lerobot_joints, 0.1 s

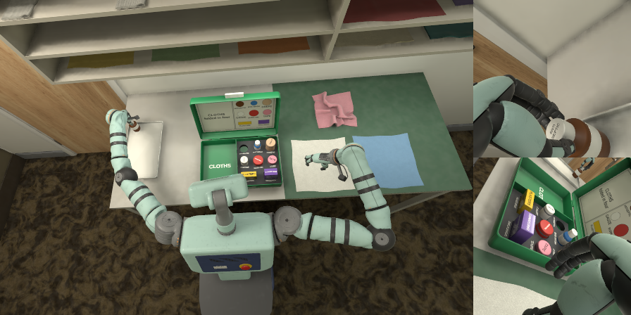R joints 117 134 -84 122 164 -89 -24, 367 -379 182, 0 0 -100, 46 89 0, 48, tips 13 9 104, 18 69 106, 3 70 105. L joints 84 66 -38 44 81 -79 42, 728 528 84, 0 0 -100, -91 -42 0, 19, tips 12 -22 104, 18 -53 105, 3 -53 105. Torso joints 102. Base. Camera -11 -97 1209, 40 5 -92, -4 -100 -7
{"right_j1.pos": 116.8, "right_j2.pos": 133.9, "right_j3.pos": -84.1, "right_j4.pos": 122.2, "right_j5.pos": 164.0, "right_j6.pos": -89.0, "right_j7.pos": -23.6, "right_grip.pos": 60, "right_thumb_x.pos": 12.8, "right_thumb_y.pos": 8.9, "right_thumb_z.pos": 104.2, "right_index_x.pos": 17.8, "right_index_y.pos": 69.3, "right_index_z.pos": 105.6, "right_middle_x.pos": 3.1, "right_middle_y.pos": 70.1, "right_middle_z.pos": 105.3, "left_j1.pos": 84.0, "left_j2.pos": 65.7, "left_j3.pos": -37.6, "left_j4.pos": 43.8, "left_j5.pos": 81.4, "left_j6.pos": -78.8, "left_j7.pos": 41.6, "left_grip.pos": 23, "left_thumb_x.pos": 12.3, "left_thumb_y.pos": -22.1, "left_thumb_z.pos": 104.4, "left_index_x.pos": 18.1, "left_index_y.pos": -53.5, "left_index_z.pos": 105.3, "left_middle_x.pos": 3.1, "left_middle_y.pos": -53.1, "left_middle_z.pos": 104.6, "t1.pos": 101.6, "forward.pos": 0.0, "left.pos": 0.0, "turn_left.pos": 0.0}

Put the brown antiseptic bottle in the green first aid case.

{"right_j1.pos": 116.8, "right_j2.pos": 134.0, "right_j3.pos": -84.1, "right_j4.pos": 122.2, "right_j5.pos": 164.0, "right_j6.pos": -89.0, "right_j7.pos": -23.6, "right_grip.pos": 60, "right_thumb_x.pos": 12.9, "right_thumb_y.pos": 8.7, "right_thumb_z.pos": 104.2, "right_index_x.pos": 17.8, "right_index_y.pos": 69.4, "right_index_z.pos": 105.6, "right_middle_x.pos": 3.1, "right_middle_y.pos": 70.2, "right_middle_z.pos": 105.4, "left_j1.pos": 86.3, "left_j2.pos": 66.0, "left_j3.pos": -37.2, "left_j4.pos": 43.3, "left_j5.pos": 82.0, "left_j6.pos": -81.6, "left_j7.pos": 41.8, "left_grip.pos": 5, "left_thumb_x.pos": 13.8, "left_thumb_y.pos": -31.2, "left_thumb_z.pos": 102.3, "left_index_x.pos": 17.6, "left_index_y.pos": -46.8, "left_index_z.pos": 103.2, "left_middle_x.pos": 3.5, "left_middle_y.pos": -51.4, "left_middle_z.pos": 104.1, "t1.pos": 101.7, "forward.pos": 0.0, "left.pos": 0.0, "turn_left.pos": 0.0}
